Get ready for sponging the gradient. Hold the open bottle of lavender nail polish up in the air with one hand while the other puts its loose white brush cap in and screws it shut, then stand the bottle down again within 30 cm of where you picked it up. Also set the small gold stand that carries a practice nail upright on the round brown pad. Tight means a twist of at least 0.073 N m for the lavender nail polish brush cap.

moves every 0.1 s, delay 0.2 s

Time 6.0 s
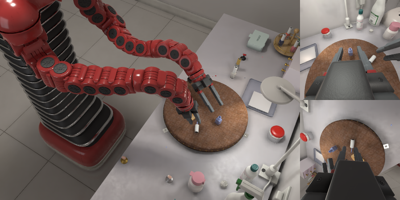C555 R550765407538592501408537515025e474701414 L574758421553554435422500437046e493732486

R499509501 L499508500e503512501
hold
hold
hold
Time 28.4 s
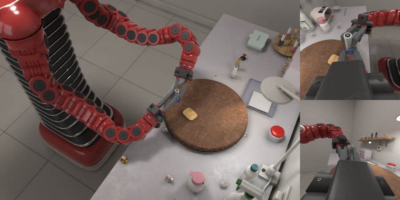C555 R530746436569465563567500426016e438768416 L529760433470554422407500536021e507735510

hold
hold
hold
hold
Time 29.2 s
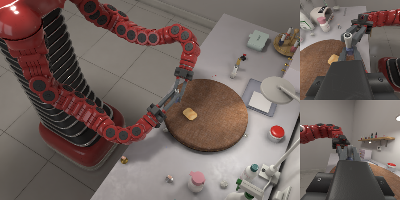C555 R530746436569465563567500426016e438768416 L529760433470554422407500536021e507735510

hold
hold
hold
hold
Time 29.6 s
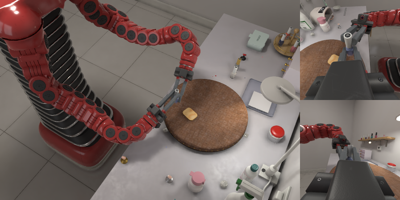C555 R530746436569465563567500426016e438768416 L529760433470554422407500536021e507735510

hold
hold
hold
hold
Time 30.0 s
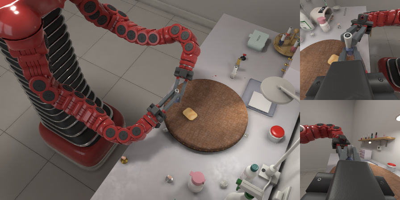C555 R530746436569465563567500426016e438768416 L529760433470554422407500536021e507735510

hold
hold
R498499500499499500517
hold
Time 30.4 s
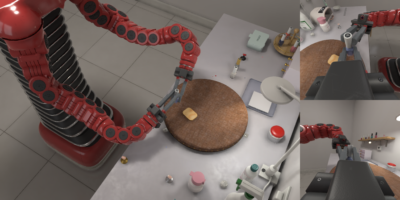C555 R530746436569465563567500426016e438768416 L529760433470554422407500536021e507735510

hold
R499499501500500500500
R499498500
hold
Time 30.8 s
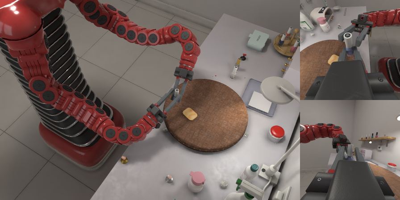C555 R530746436569465564568500427033e438768415 L529760433470554422407500536021e507735510

R499498501497500502500
R499496503490500510500
R499495503481500519500e509470513 Le502500500
R499496501474500528500
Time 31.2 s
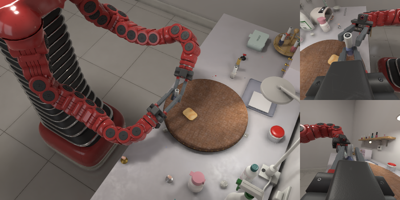C555 R530746436569467564568499427033e439768415 L529760433470554422407500536021e507734510

R499499498469501533500
R499500497465500535500
R500500498461499533500
R500498498462496526500 L499499500
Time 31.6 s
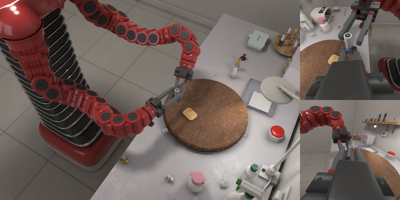C555 R529746436573510568568499427033e442756420 L529760433470554422407500536021e507735510

R500497499464493519500e527436496
R499497499466490514500e520437498
R497499500465485512500
R496500500463480511500 L498499500
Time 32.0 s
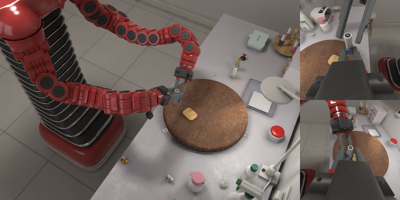C555 R530746435560557556573489432033e453736418 L529760433470554422407500536021e507735509

R497500499463476511500
R497500498465474512500 L498499499
R497500498469474512500
R497499498472473513500 L499498501
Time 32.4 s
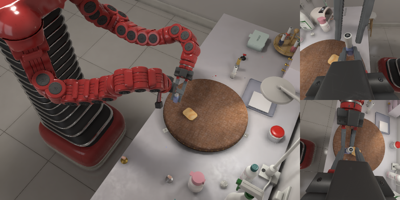C555 R530747436539584537588477459033e459715417 L529760433470554422407500536021e507735509

R498498499474471514500e535442527 Le502499501
R499496499474469515500e539447544
R499495501478461512500e536459548
R499496502483451509500e527467543
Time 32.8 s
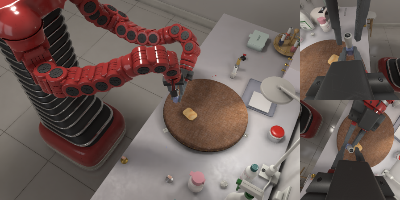C555 R529748435515598516599485497033e469694418 L529760433470554422407500536021e507735510

R498499502489446505500
R498500501494448502500 L498499499
R498502500497462501500
R499501500499479500500
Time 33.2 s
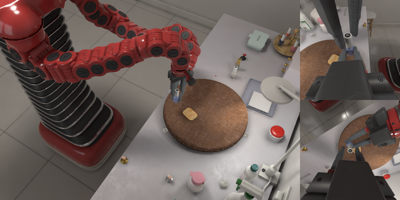C555 R529747435501600501586498551033e479682432 L529760433470554422407500536021e507735509

hold
R498499501
hold
R498499500500500500500
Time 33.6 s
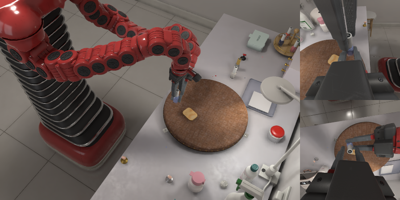C555 R529748435500600500570500571033e480682433 L529760433470554422407500536021e507735509

hold
hold
hold
hold
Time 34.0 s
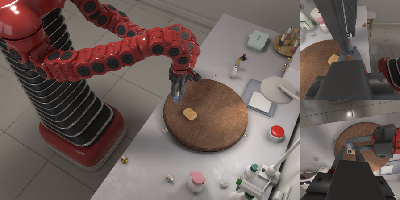C555 R529748435500600500570500571033e480682434 L529760433470554422407500536021e507735509

hold
R497499499
hold
hold
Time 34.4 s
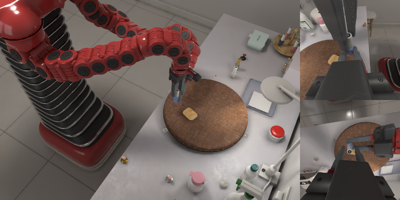C555 R529748435500600500570500571033e480682434 L529760433470554422407500536021e507735509

hold
hold
R498498499
R498497499501500500479
